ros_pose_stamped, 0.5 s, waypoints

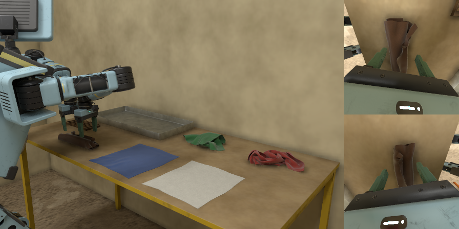R 407 -69 876, 5 -1 -100, -98 -18 -4, 78. L 404 55 878, 4 0 -100, 98 -17 4, 78. Base. Camera -471 -1357 1366, 73 63 -26, 65 -76 1
right_pose: {position: {x: 0.4073, y: -0.0689, z: 0.8757}, orientation: {x: -0.766, y: 0.642, z: -0.022, w: 0.010}}
right_gripper: {position: 0.0777}
left_pose: {position: {x: 0.4038, y: 0.0549, z: 0.8779}, orientation: {x: 0.764, y: 0.645, z: 0.016, w: 0.014}}
left_gripper: {position: 0.0775}
base: {forward: 0.0000, left: 0.0000, turn_left: 0.000}

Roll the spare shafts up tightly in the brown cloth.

right_pose: {position: {x: 0.4072, y: -0.0652, z: 0.8754}, orientation: {x: -0.710, y: 0.705, z: -0.003, w: 0.001}}
left_pose: {position: {x: 0.4044, y: 0.0534, z: 0.8764}, orientation: {x: 0.707, y: 0.707, z: -0.002, w: 0.004}}
